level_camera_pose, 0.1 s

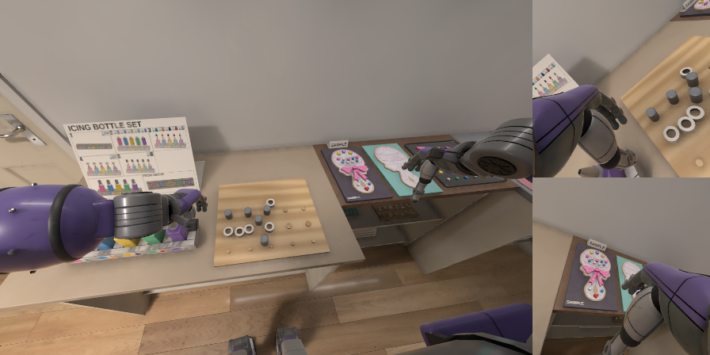R 394 367 312, 0 100 0, 34 0 94, 96, tips 15 -12 123, 21 106 124, 4 106 125, -13 107 122. L -197 462 256, 0 100 0, -4 0 -100, 43, tips 15 -18 125, 24 -75 125, 6 -75 125, -10 -40 66. Base. Camera 1429, 0 75 66, 100 0 0
R599592328500600500534500594096t500500500i500500500m500500500r500500500 L451616314500600500496500400043t500500500i500500500m500500500r500500500 B500500500

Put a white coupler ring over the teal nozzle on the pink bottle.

L465621316500600500503500400042i500501500m500499500
